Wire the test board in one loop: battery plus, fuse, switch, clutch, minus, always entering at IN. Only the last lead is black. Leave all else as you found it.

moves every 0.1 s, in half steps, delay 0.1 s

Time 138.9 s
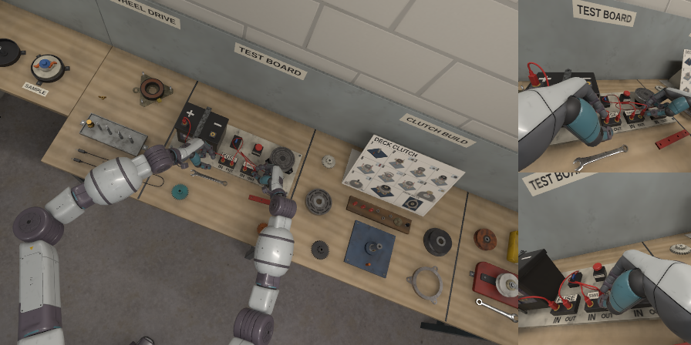C571 R552878371440570538557504582000t521545653i525571654m509556578e544847217 L499860376558579481468500405012t522465653i523420655m509445593e363826297

R500512500
R500514500
R500500500
hold
hold
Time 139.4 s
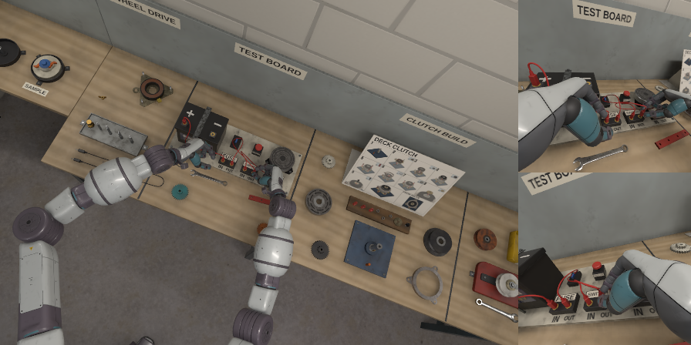C571 R552878371440570538557504582000t522545653i525571654m509556578e544848217 L499860375558579481468500405012t522465653i523420655m509445593e363826297

hold
hold
hold
R507486497
R514472492
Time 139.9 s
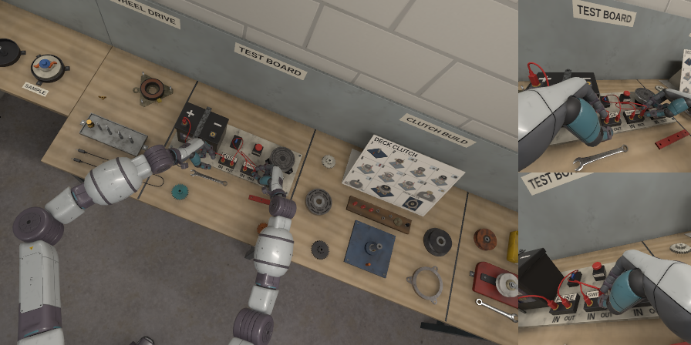C571 R552878371440570538557504582000t521545653i525571654m509556578e545848217 L499860376558579481468500405012t522465653i523420655m509445593e363826297

R523474487
R526488483
R517496489
hold
hold
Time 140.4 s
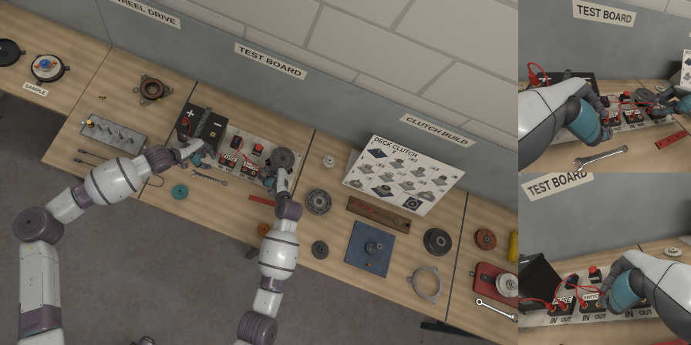C571 R557874368440570538557504582000t521545653i525571654m509556578e548848214 L499860375558579481468500405012t522465653i523420655m509445593e363826297

hold
hold
R488502507
R477506513
R474510517
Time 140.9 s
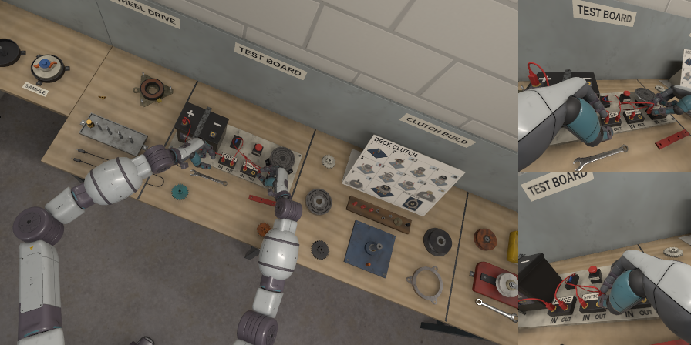C571 R555874369440570538557504582000t521545653i525571654m509556578e546847216 L499860375558579481468500405012t522465653i523420655m509445593e363826297

R481510512
R488506507
hold
R502500499
hold
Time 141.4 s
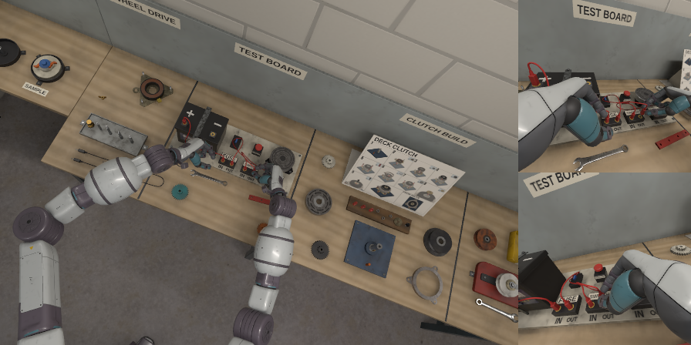C571 R551876372440570538557504582000t521545653i525571654m509556578e544847217 L499860376558579481468500405012t522465653i523420655m509445593e363826297

hold
hold
R500504500
R500508500
R500510500
R500510500
